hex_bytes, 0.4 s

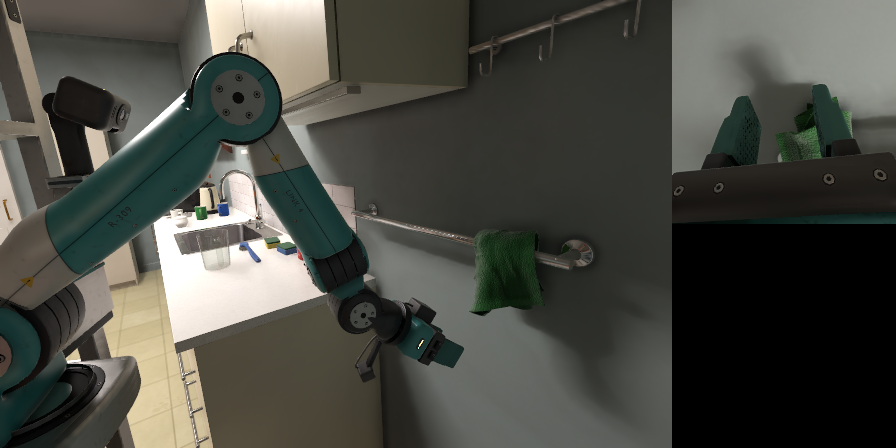R 155 337 483, 77 59 24, -30 0 95, 47. Camera 1345, -2 23 97, 100 7 0

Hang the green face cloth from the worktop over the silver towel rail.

done
